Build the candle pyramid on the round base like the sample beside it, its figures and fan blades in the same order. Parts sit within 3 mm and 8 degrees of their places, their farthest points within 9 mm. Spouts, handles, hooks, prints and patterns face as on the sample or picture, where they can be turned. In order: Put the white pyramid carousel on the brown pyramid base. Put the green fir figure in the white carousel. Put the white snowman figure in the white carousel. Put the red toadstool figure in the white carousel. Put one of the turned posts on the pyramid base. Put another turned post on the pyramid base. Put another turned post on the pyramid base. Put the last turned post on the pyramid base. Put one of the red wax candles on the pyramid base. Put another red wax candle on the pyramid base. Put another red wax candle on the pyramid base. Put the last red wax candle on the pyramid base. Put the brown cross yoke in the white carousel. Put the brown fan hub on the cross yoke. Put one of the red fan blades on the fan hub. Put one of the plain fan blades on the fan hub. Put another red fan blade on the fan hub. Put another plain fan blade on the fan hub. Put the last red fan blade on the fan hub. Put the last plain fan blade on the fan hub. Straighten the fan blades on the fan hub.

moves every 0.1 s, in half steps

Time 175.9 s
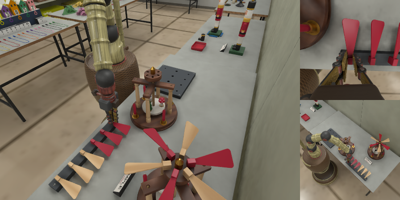C542 R446673404494600503459500409015e441521465

hold
R500486503
R501472502
R501462502
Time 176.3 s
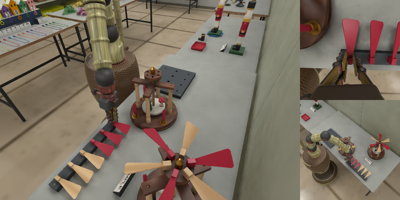C542 R446671403494600503459500409015e440520467

R502456503500502500500
R501434502499518498500
R500410500499536498500
R500394503500544500500
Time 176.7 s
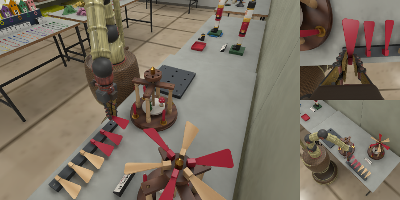C542 R447658404495600503447500415015e439513474

R504392505500548500500
R512396506500552500500
R520404510502554499500
R527416515502556499500
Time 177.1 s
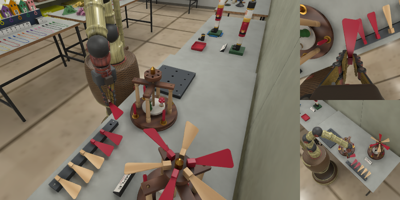C542 R449636405496600504420500441015e438505486

R533424517499556498500
R539434521499556498500
R543438523500554500500
R547446525500554500500
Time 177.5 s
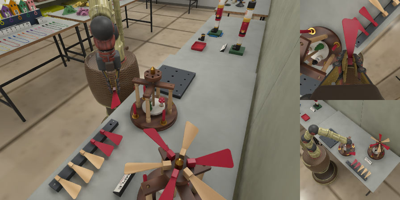C542 R457622409498600504402499479015e439501495

R552450525499554498500
R553454527500554497500
R555454529499554498500
R555456529499556498500
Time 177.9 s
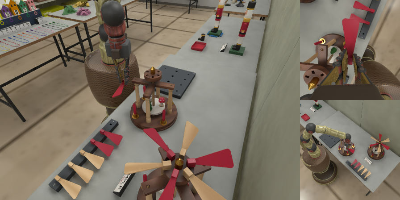C542 R469612414500600504402500519015e440498502

R555456529500556500500
R553458527500554500500
R552462525499554498500
R549468525499554498500
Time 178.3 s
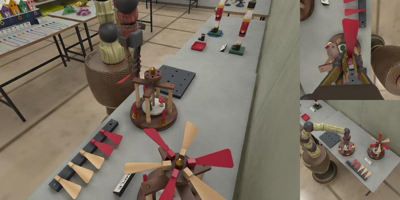C542 R481604419501600502418499557015e441497507

R547474525500554500500
R540490522500552500500
R531506517499546498500
R516508511500528497500
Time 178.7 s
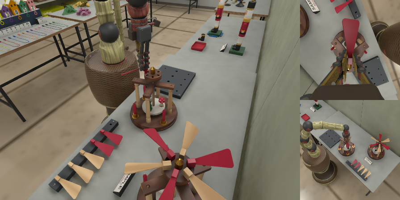C542 R490602424501600501445500584015e442496509

hold
hold
R498496501500500500500
hold
